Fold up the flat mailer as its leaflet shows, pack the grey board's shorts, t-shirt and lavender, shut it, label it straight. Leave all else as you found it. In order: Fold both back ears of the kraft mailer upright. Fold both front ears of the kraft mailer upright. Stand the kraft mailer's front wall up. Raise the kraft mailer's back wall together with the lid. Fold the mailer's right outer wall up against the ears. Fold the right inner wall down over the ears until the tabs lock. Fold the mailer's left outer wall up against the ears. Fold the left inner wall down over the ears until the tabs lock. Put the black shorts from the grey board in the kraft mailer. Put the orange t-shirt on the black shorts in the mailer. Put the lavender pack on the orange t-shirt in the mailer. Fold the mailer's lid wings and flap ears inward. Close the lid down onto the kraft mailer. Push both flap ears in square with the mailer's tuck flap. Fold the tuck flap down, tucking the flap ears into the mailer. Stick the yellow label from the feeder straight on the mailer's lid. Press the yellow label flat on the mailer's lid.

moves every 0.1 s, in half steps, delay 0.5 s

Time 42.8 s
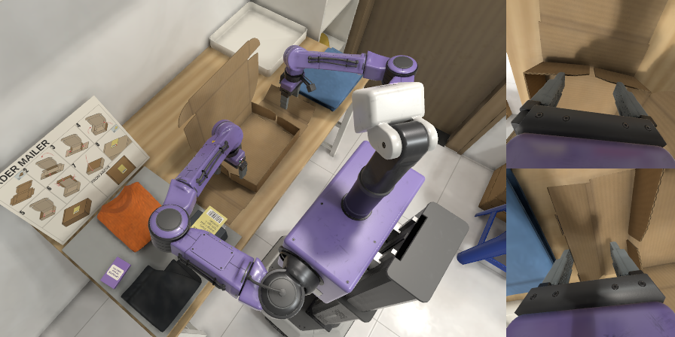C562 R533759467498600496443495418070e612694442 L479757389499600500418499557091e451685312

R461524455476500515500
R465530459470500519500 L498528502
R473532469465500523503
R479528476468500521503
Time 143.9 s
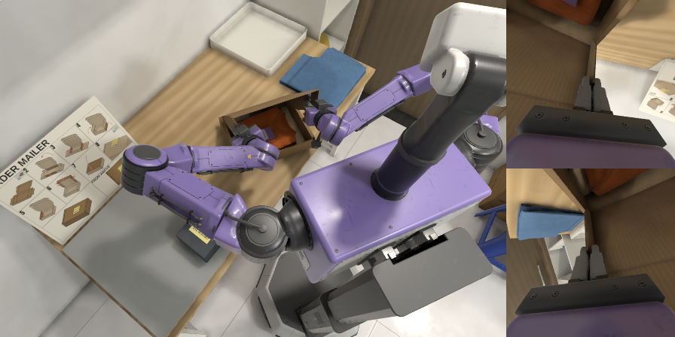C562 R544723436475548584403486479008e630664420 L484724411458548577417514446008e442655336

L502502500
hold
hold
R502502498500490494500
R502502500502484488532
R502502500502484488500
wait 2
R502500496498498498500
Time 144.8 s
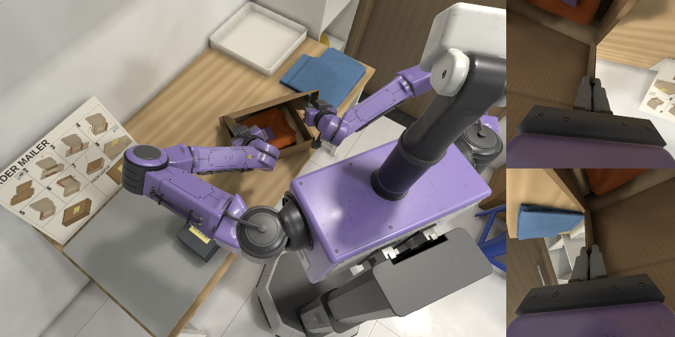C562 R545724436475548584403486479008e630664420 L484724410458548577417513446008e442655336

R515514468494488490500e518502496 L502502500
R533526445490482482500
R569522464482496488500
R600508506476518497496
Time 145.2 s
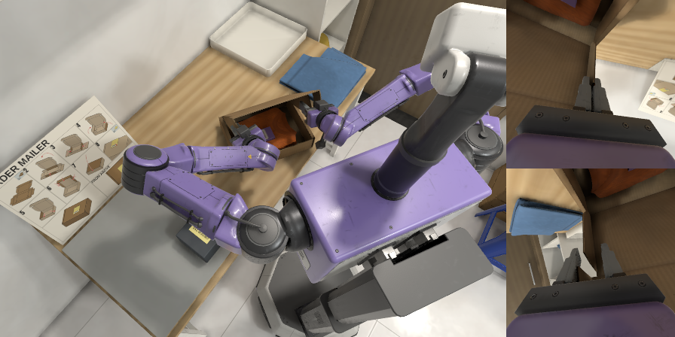C562 R545724436471548583405492471040e631662420 L484724410458548577417513446008e442655336

R619496543472536507500
R623492555468544511497
R601486548464550515500
R573480540460558517508
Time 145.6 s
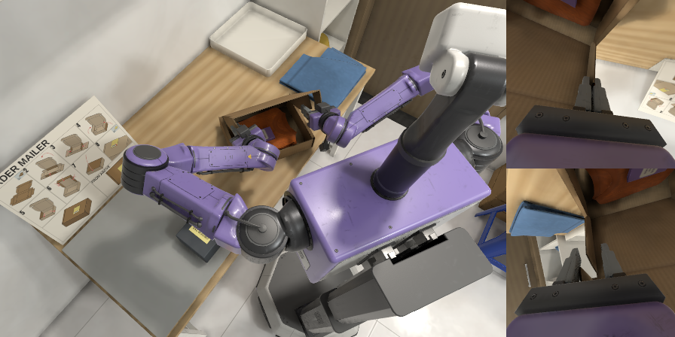C562 R547726432469552580406496466040e634662419 L484724410458548577417513446008e442655336

R543474529458562517500
R524470521456564517512
R508466516456564517500
R500464512456564517512
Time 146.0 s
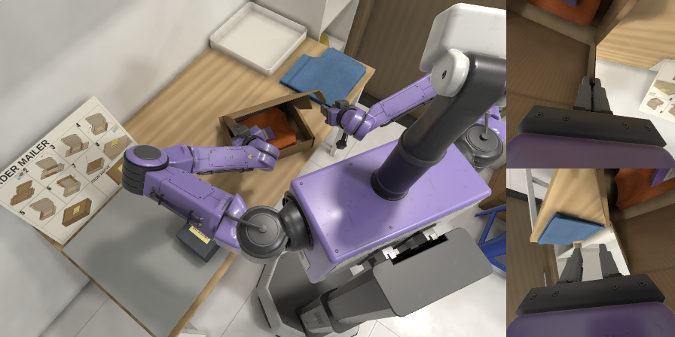C562 R565727435479564574402491481033e651658414 L484724410458548577417513446008e442655336

R494464510456564517500e476476513
R492464508456562519513
R484466502456562519500
R474468497456562519511
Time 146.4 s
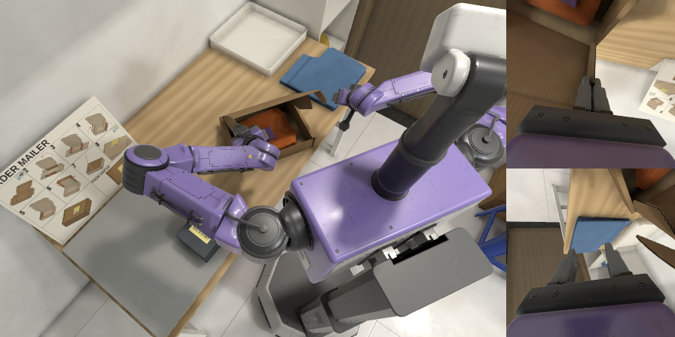C562 R576723440496579561404480519052e658653410 L484724410458548577417513446008e442655336

R448472485458558517500
R421480470460552515506e426440520
R397488456468542511500e394404516
R385494449478532508500e374388505
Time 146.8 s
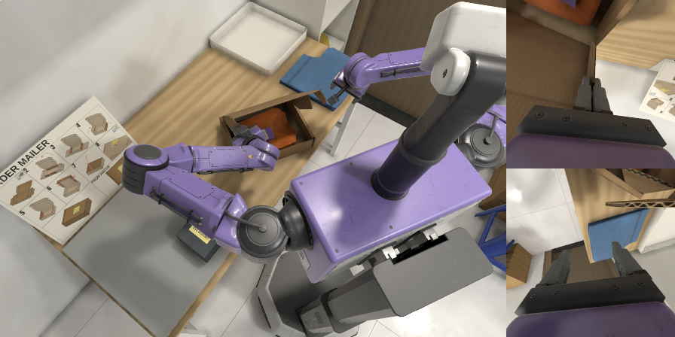C562 R575717442505593538421481558077e654648412 L484724410458548577417513446008e442655336

R379496447488520506500e364398493
R379500447e362422485
R379502447e364442479
R379504445e367458473
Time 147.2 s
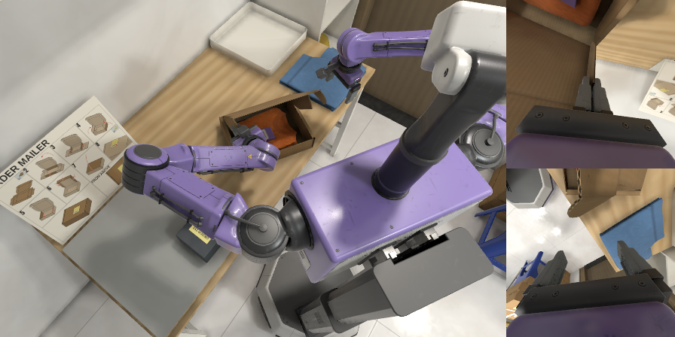C562 R568712440503599511448493585094e646643415 L484724410458548577417513446008e442655336

R377504445e369472465
R383504445e379484461
R421510454e417492470
R465514467e458492481
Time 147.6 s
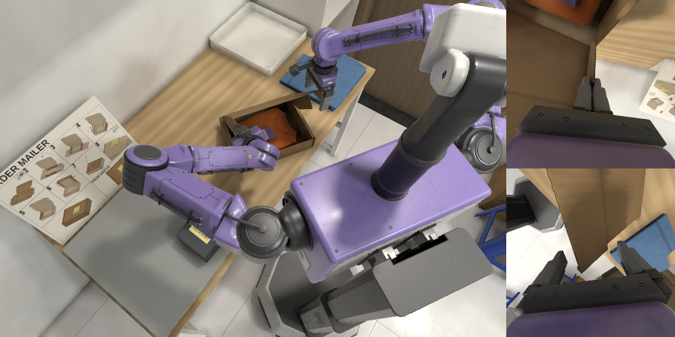C562 R547711431501600500462500592094e623625415 L484724410458548577417513446008e442655336

hold
R504506494
hold
hold
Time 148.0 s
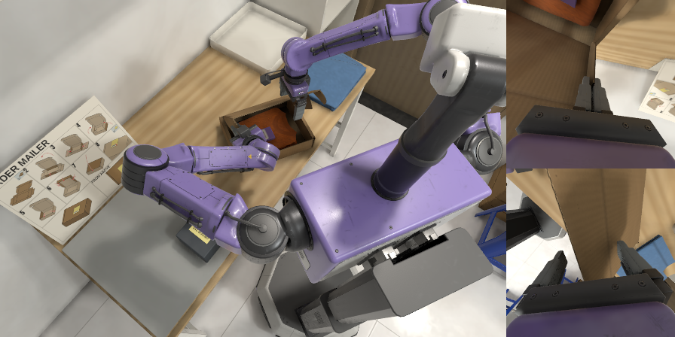C562 R526712422501600500462500593094e600619410 L484724410458548577417513446008e442655336

hold
hold
L500500500498510504500
L498500500494518510533
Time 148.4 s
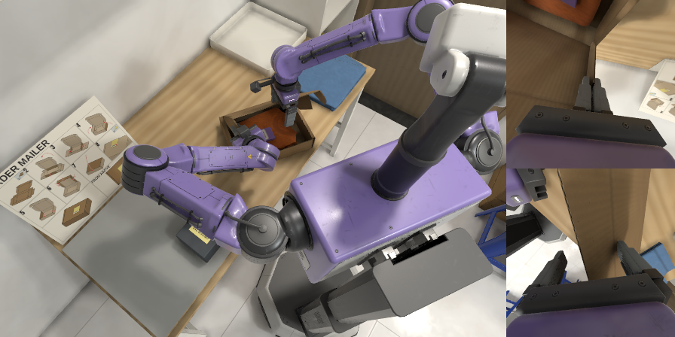C562 R522713418500600500462500592094e595618407 L484724410458549577417513446008e442655336

L498500500494516510500
hold
hold
L502502494498502502500
L513514468490512504500
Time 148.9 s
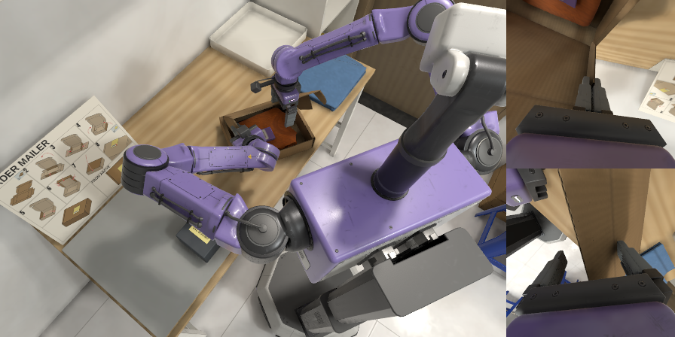C562 R522713418500600500462500592094e595618407 L484724410459548577416513447008e442655336

L515526438480520508500
L478522427474518503500
L427510432472510497496
L389500440470502491500
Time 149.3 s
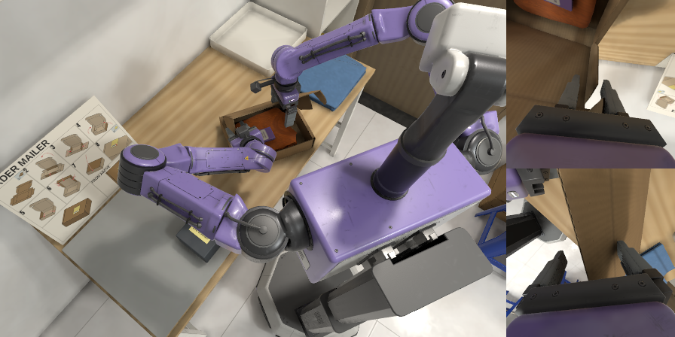C562 R522713418500600500462500592094e595618407 L484724410462549579412508453041e441653335

L383504441464498489494
L407518440456498485500
R502504494 L439534439448498481492
R510524478e492492492 L471548441442496479500
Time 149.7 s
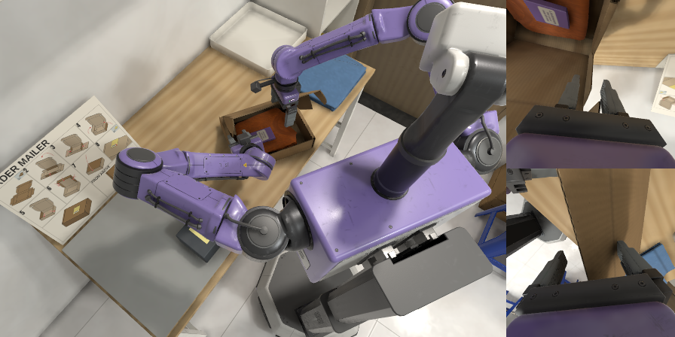C562 R522713418500600500462500592094e595618407 L484727402467555577408501460041e439651330

R519546458e482486484 L493554442438496479493
R523564447e472486477 L505558444436496481500
R525572445e465490475 L511558444436496481493
R523578448e453494471 L513556444436496479500
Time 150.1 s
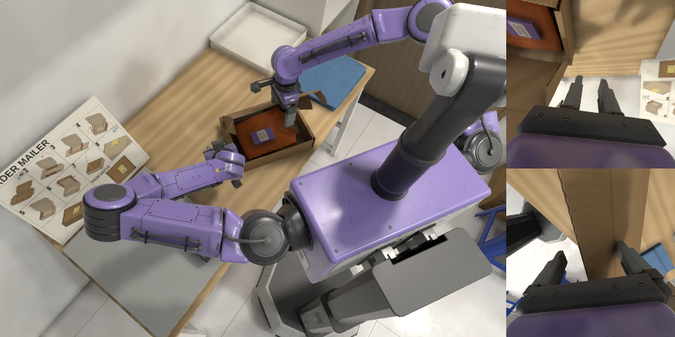C562 R522713418500600500462500592094e595618407 L466729392471571564408498461031e433644305

R521582452e443498465 L515552448440496481493
R519586460e433506461 L513536464458498485500
R515588466
R513590472 L502504494
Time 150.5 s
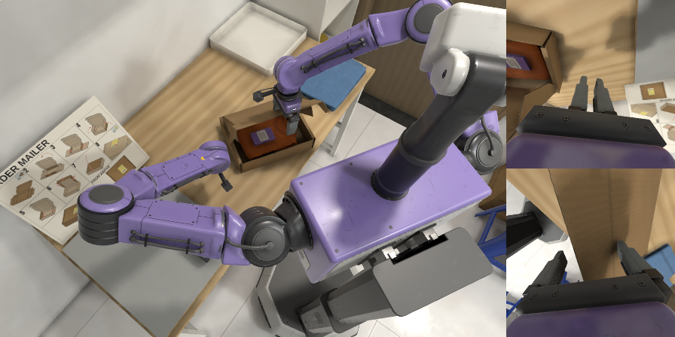C562 R525721411500600500461499592094e591616404 L463739381482593531408495461008e435637310

R510588478
R506570486
R504550492
R502532496
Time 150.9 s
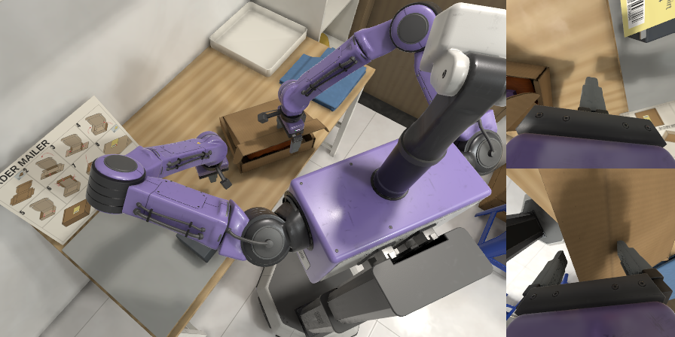C562 R528734404500600500461500592094e583616399 L465747373491600502408492461000e438635319

R502526498
R500526498
R500526498
R500518498
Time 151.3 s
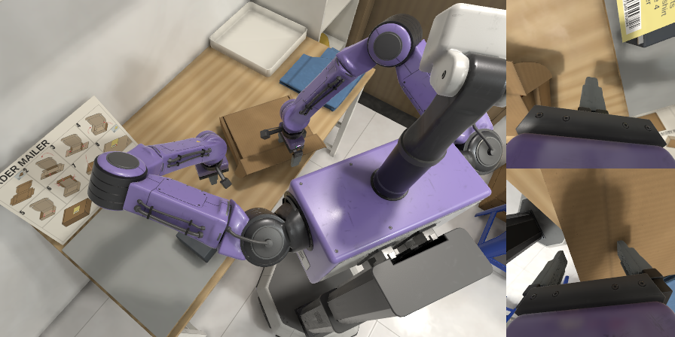C562 R529748400500600500462500592094e574622397 L465747372492600499408492462000e438635320

R502504500500498500500 L504500502
R514468504500486498500e528478513 L520500508
R528438511500470498492 L540500515
R550438523498444496500 L554500521
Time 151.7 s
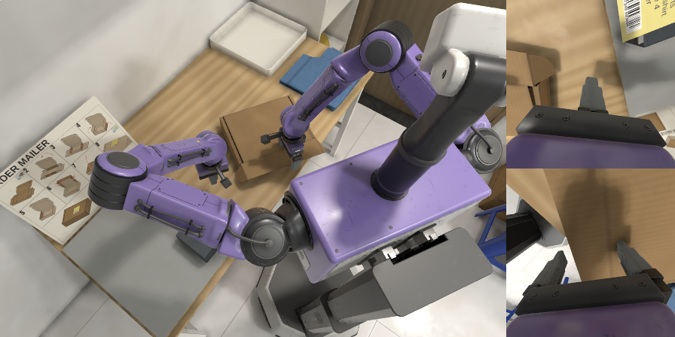C562 R530754399500600500461500592094e571626396 L465747372492600499408492462000e438635320

R571464530498424496483 L559498523e523498555
R583490534498410494500 L561498525e523500553
R585500536498406494483 L555500523e523502549
R583502536498404494500 L538500517
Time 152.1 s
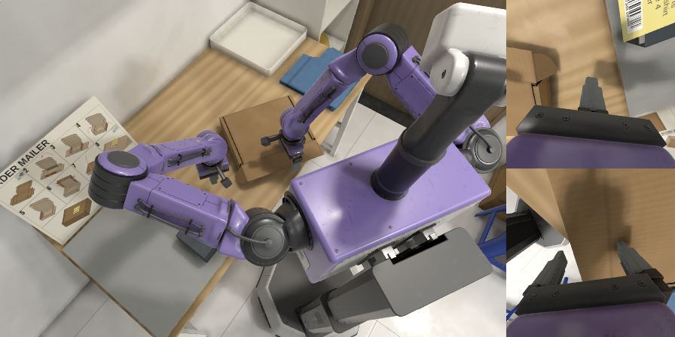C562 R530755399500600500460500591094e571626396 L466747373492600499408492462000e438635321

R585500534498404494482e583504540 L520500508
R585500534500404494500e585506536
R585500534500406494466e587508532
R583500536500406494500e587508526
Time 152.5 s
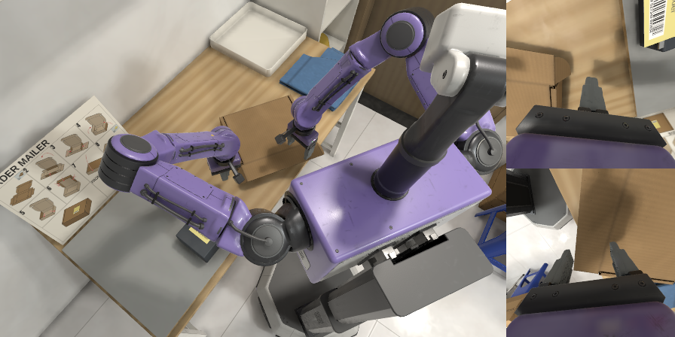C562 R541747404502600500427501569069e584620403 L476747376492600499408492462000e442634330

R579500534500410494500e582506518
R557500523500436494500
hold
hold
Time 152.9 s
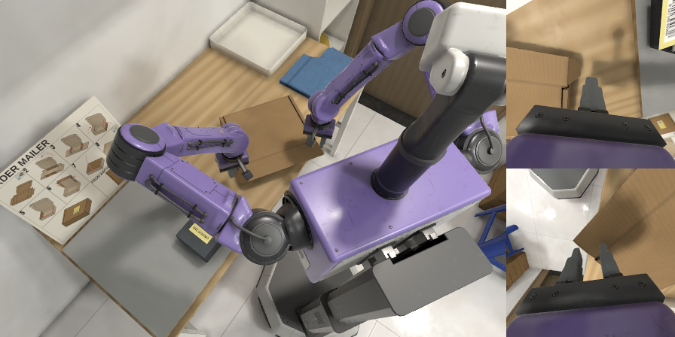C562 R555747410505600502402504517034e598621410 L480747379492600499408492462000e444634334

hold
R498500500500500500500
hold
hold
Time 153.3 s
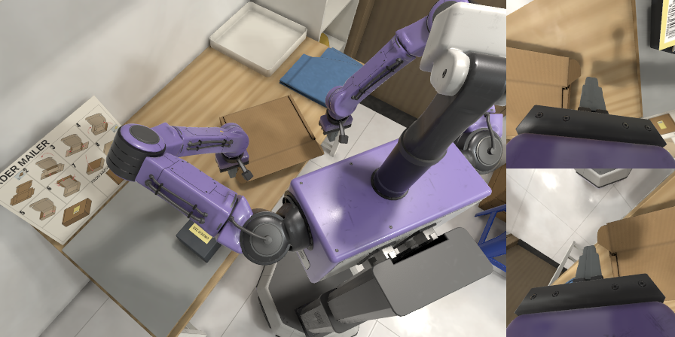C562 R569747415506600505406507466000e612622413 L481747379492600499408492462000e444634334

hold
R500500500
L498500500
L498498500
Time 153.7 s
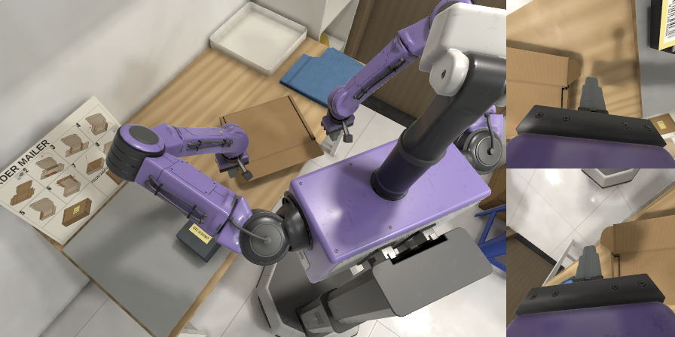C562 R570747416507600505408508462000e613622414 L480747378492600499408492462000e444634334

L498498500
hold
hold
R496524498 L504524502
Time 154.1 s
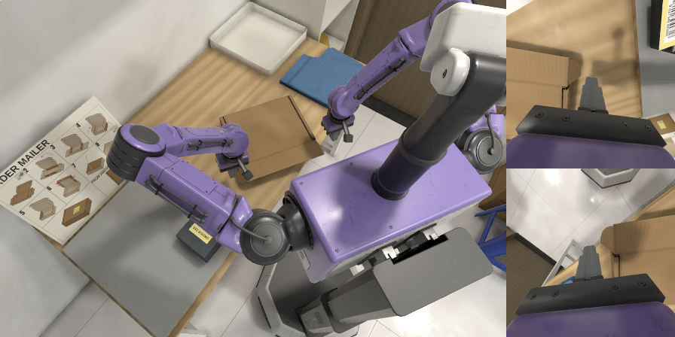C562 R570747416506600505408508462000e613622414 L481747379492600499408492462000e444634334

R492548494502502500500 L508550504
R488568492e454546513 L512570506502502500500e511544540
R486568492502500502500e454550511 L512568508e511546538
R482548492502500502500e466538507 L518548508e511534530
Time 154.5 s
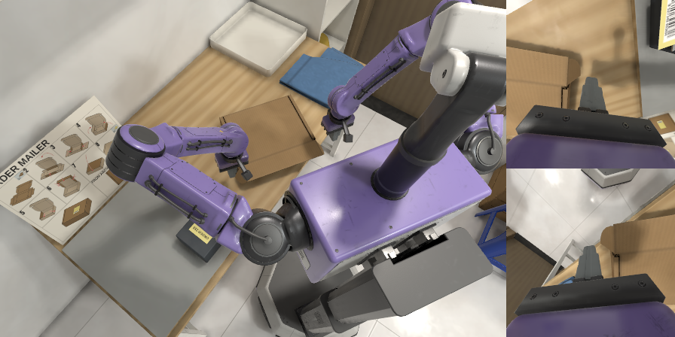C562 R570747416507600505408508462000e613622414 L480747379492600499408492462000e444634334

R478524488 L524522509e513518524
R474506485 L528504509e514506520
R474500487 L526500509e514502518
R476500491 L522502508502500502500e514502518
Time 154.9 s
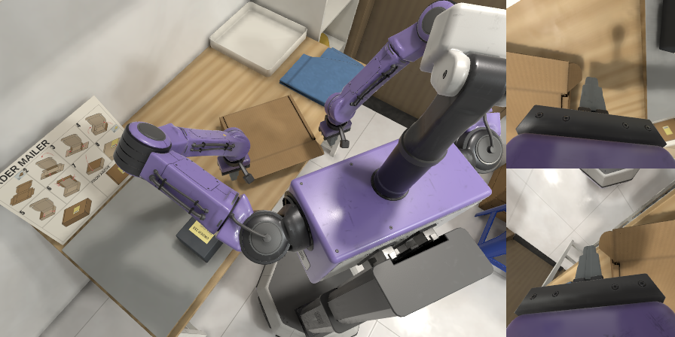C562 R568755415507600506408508463000e608626415 L482755379492600499408492462000e446638338

R482504494502500502500 L518504508
R484504494504500502500 L516504508504500502500
R486504494 L516502506
L510502504504500500500
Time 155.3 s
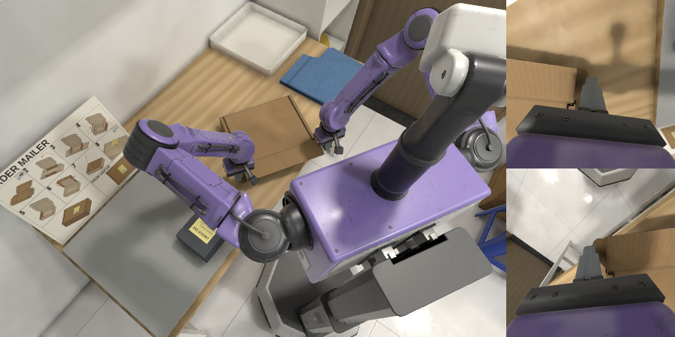C562 R565760413506600506408508463000e602632416 L485760381492600500408492462000e448642343

L508500502
R494500496500500502500
hold
hold
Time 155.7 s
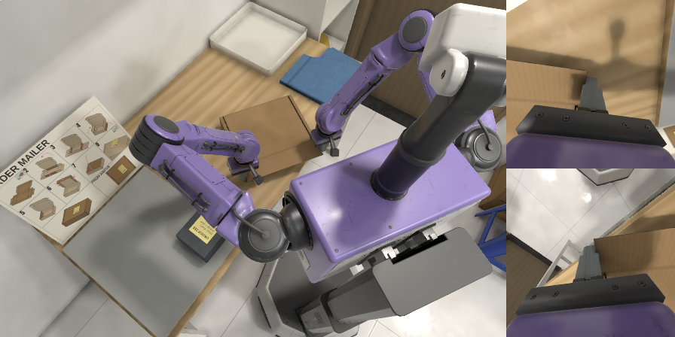C562 R561760412505600508408508463000e599632415 L488760382490600501408492462000e450643346

R494500496
hold
hold
R494502498500500502500 L508500502502500500500
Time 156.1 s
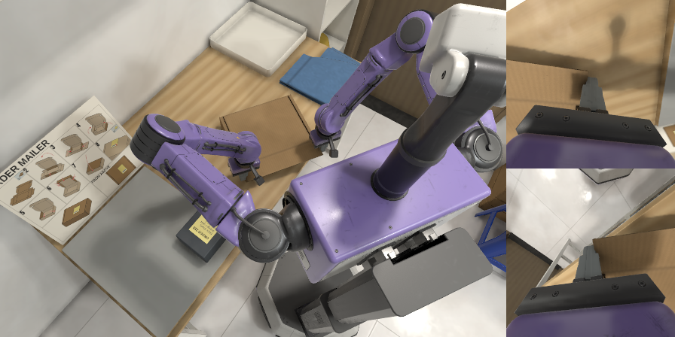C562 R561760412506599509408509463000e598632415 L489760382490599503408491462000e451643347

R494502498504500502500 L508502502504500500500
R492504498506500504500 L506502504506500502500
R492504498508500504500 L506502504508500502500
R492504500508500506500 L506504504510500502500
R492504500510500506500 L506504504512500502500
R492504500510500506500 L506504504512500502500
R494504500510500506500 L506504504512500502500
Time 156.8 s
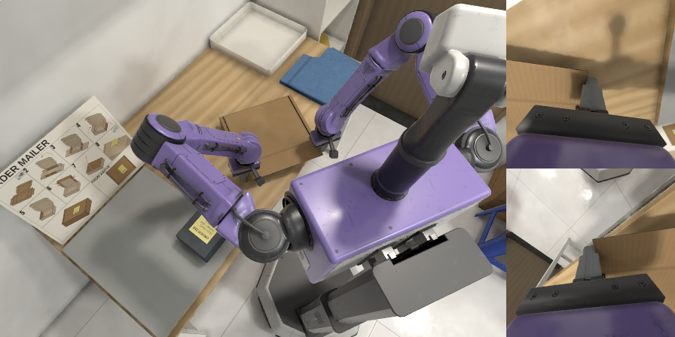C562 R561760412506599511407509463000e597632414 L489761382489599504408491462000e451643347

R494504500510500506500 L506504506512500502500
R492506502512500506500 L506504506512500502500
R492506500512500506500 L506504506512502504500
R492506500510498506500 L506504506512502502500
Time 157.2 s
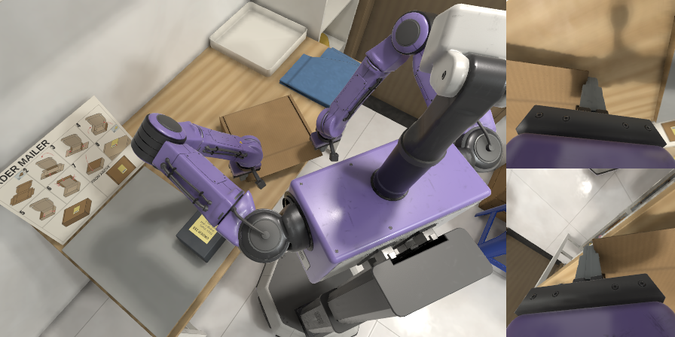C562 R561761412503599517407509464000e595631413 L488761383486598510408491461000e451643347

R492508500508500506500 L506508506510500502500
R490512502506500506500 L506510508508500502500
R490514504512500506500 L506514508512500504500
R490514506516500508500 L504514510518500506500
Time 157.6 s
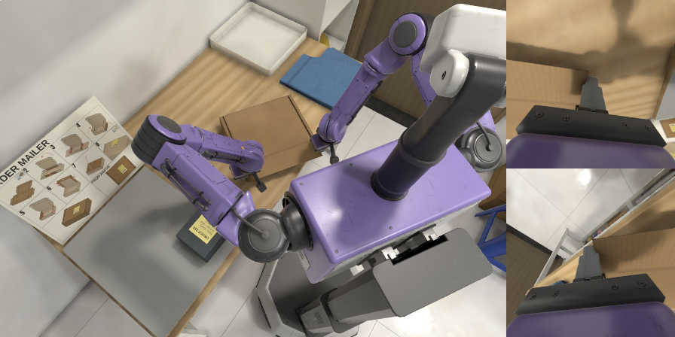C562 R561762413501597524407509465000e593632413 L488762383483597517409491460000e451644347

R490512504514500508500 L506512508516500504500
hold
L506506504502502498500
hold
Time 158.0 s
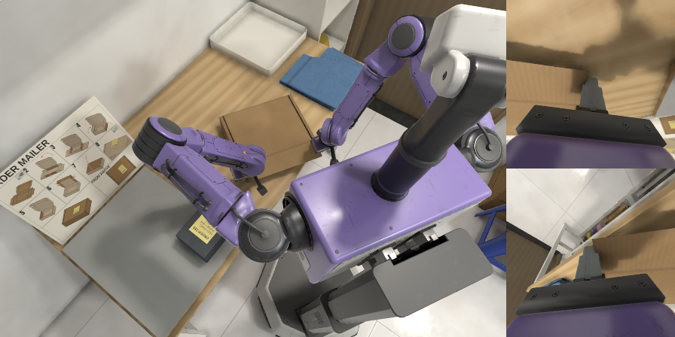C562 R560763413498596529407509465000e593634413 L488763384481596522409491460000e451645347

hold
R490508502512498506500 L504508506512502504500
R488512506524498511500 L504512510524502509500
R488516508534498515500e494558510 L502516514534502513500
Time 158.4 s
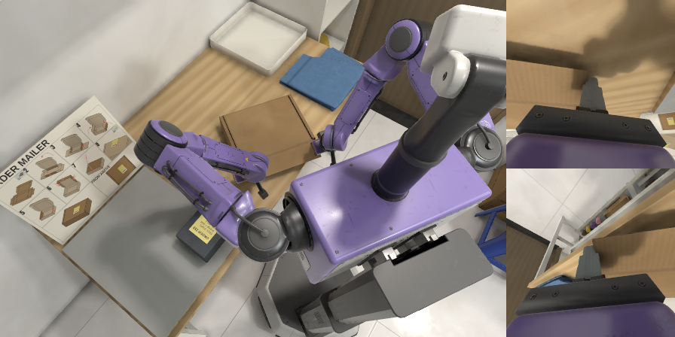C562 R560764414495593537406508466000e593637414 L488764385477593530409491459000e450649348

R488514510534498515500e508570514 L502514514534502513500
R496510510524498513500e524558517 L496510508524502509500
R508506510e538536517 L488504502
R524502515e556516519 L472502493
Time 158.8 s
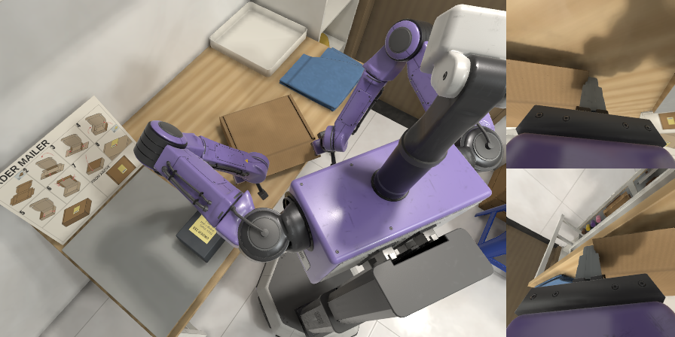C562 R560764414494591540406508466000e593638415 L488764385476591534409491459000e450649347

R538494511e578512522 L460492487498500498500
R548472483498496504500e608510522 L462454487486500492500
R543452447496494508500 L480414494472502485500
R512446426496492512500e604532510 L500394506462502479500
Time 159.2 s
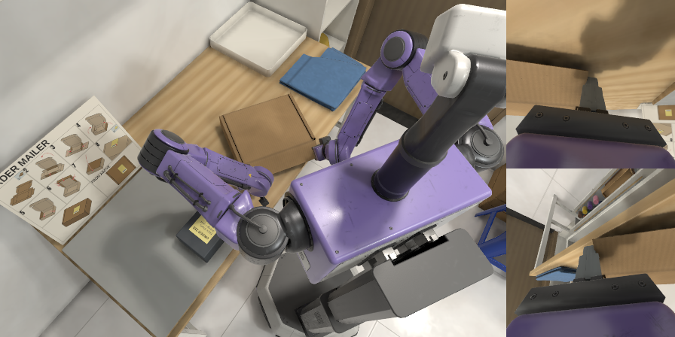C562 R560765416487582556406507467000e594647417 L487765386470582549410493458000e450657347

R470454423498494510500e566554505 L520402518458502477510e524374487
R429474434e506568500 L545434545459502475508e549410525
R401492446500498502500e438556495 L568466570461502475522e565456557
R383502453e402546488 L584488590464502477500e570494580
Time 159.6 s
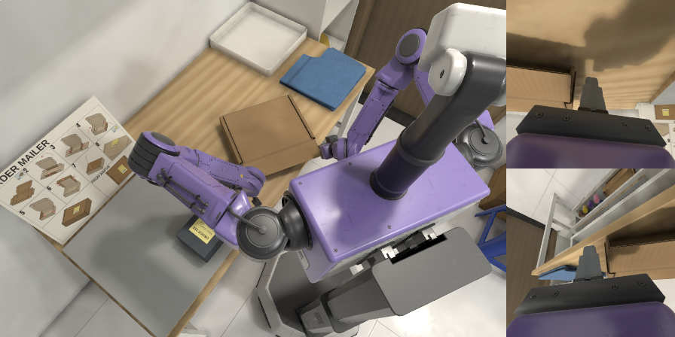C562 R566763416485582555406506466000e606650420 L481762385473584546409494458000e446653343

R381508455e396542480 L592500600470500481524e566528581
R385524467e405544474 L594502604476500485500e564546577
R396538480 L590502604484500490516e564556571
R428534492 L586502606488502492500e571558568
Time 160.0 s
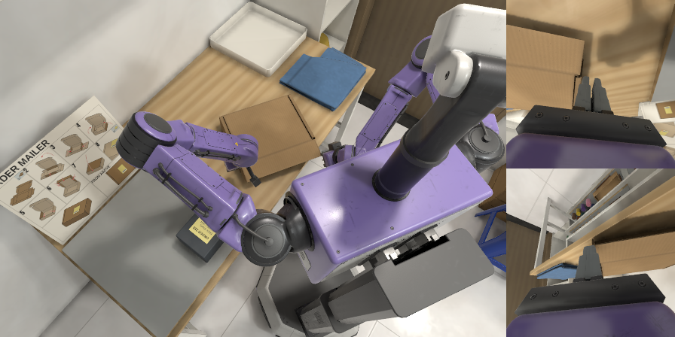C562 R561756403479582554407500463000e618657421 L485747389485596525408496461006e449632340

L584508606490502492515e573568562
L574526596490502494500
L562546579492500494510
L539550549
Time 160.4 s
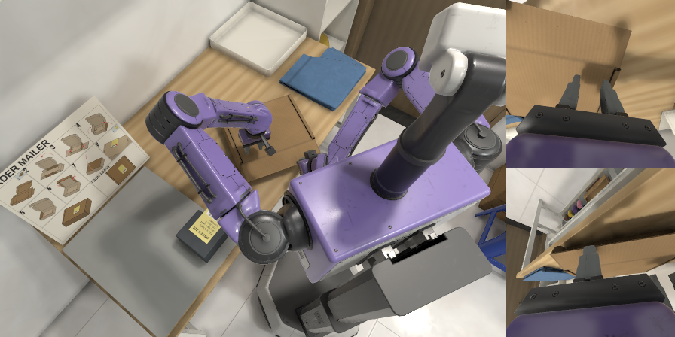C562 R540759397479582554407501463000e601665418 L500747406495600508408498461053e461634354

L517542524
L502532506
R500504502 L496528500
R496514508 L498520500
